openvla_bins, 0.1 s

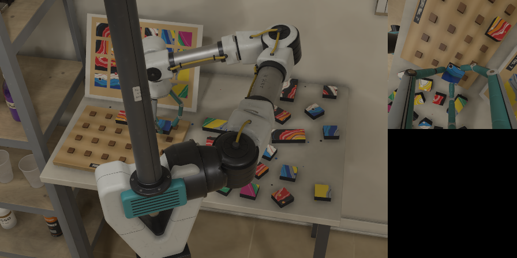R -98 -12 1837, 7 71 70, 30 -68 67, 47, tips 0 -26 199, 28 14 199, -29 14 199. Base. Camera 1356, -6 -71 -70

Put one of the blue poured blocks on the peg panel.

123 131 133 128 128 128 46 128 128 128 128 128 128 128 128 128 128 128 128
